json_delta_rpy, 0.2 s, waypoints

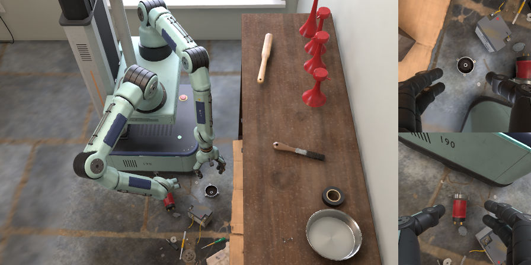R 114 -408 210, -6 48 -88, 93 34 12, 72, tips 0 -48 177, 15 46 178, -15 47 178. L 335 -309 206, 7 -16 -98, -92 -39 0, 79, tips 0 52 177, 15 -50 178, -15 -50 178. Camera 428 -1409 2081, -7 58 -81, 100 5 -5

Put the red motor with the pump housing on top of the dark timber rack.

{"right": {"position": {"x": 0.0, "y": -0.1, "z": -20.2}, "rotation": {"roll": 0.4, "pitch": 0.6, "yaw": -0.6}, "thumb": {"thumb_x": 0.0, "thumb_y": -1.2, "thumb_z": 0.0}, "index": {"index_x": 0.0, "index_y": -0.3, "index_z": 0.0}, "middle": {"middle_x": 0.0, "middle_y": 0.2, "middle_z": 0.0}}, "left": {"position": {"x": 0.0, "y": -0.1, "z": -20.2}, "rotation": {"roll": -0.6, "pitch": -0.3, "yaw": 0.3}, "thumb": {"thumb_x": 0.0, "thumb_y": 0.3, "thumb_z": 0.0}, "index": {"index_x": 0.0, "index_y": -0.1, "index_z": 0.0}, "middle": {"middle_x": 0.0, "middle_y": -0.9, "middle_z": 0.0}}}
